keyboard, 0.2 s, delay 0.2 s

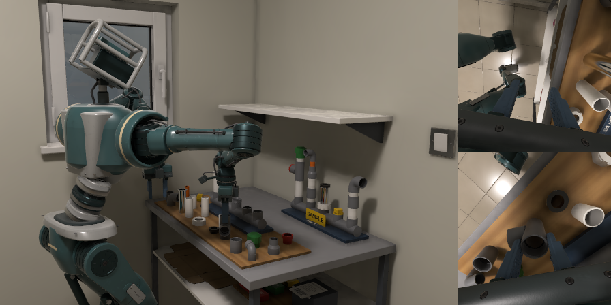R -9 480 1465, 0 100 0, 3 0 100, 38. L -282 454 1663, 0 100 1, 92 -1 40, 47. Base. Camera 568, 0 17 99, 100 -1 0

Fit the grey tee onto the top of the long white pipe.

R> r7 x38
